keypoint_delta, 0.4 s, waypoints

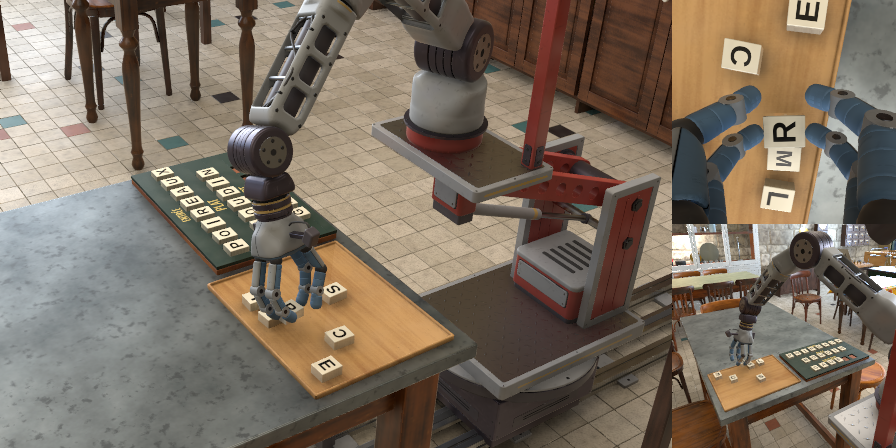R -29 871 1183, 23 94 -25, -71 -1 -70, 34, tips 18 -25 147, 18 25 146, -18 26 147, -18 -26 147. Base. Camera 936, 2 52 85, 100 -4 0

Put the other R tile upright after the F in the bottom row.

R487490547500502536525501507t500500500i500500500m500498499r500501500 B500500500
